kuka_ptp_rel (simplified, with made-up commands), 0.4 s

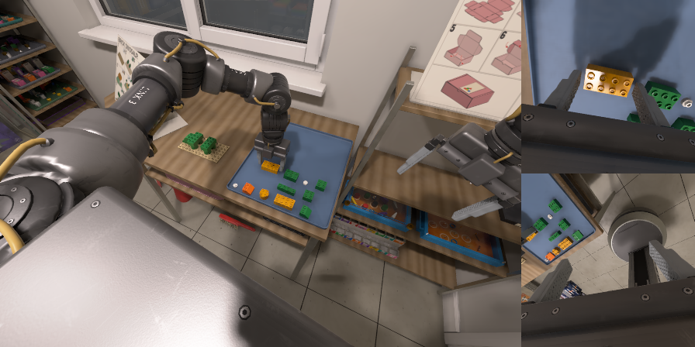R joints 135 22 -130 115 -41 32 -157, 468 -131 286, -5 21 -98, -32 -93 -18, 110. L joints 91 29 -114 86 -67 2 -26, 564 259 32, 0 0 -100, 12 -99 0, 73. Torso joints 711. Camera 115 38 620, 53 31 -79, 51 -86 0

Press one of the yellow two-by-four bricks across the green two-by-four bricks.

R: PTP_REL {A1 -0.02, A2 -0.04, A3 0.00, A4 -0.06, A5 0.00, A6 0.03, A7 -0.01}
L: PTP_REL {A1 -0.60, A2 -0.22, A3 -0.12, A4 -0.55, A5 0.41, A6 -0.25, A7 -0.27}
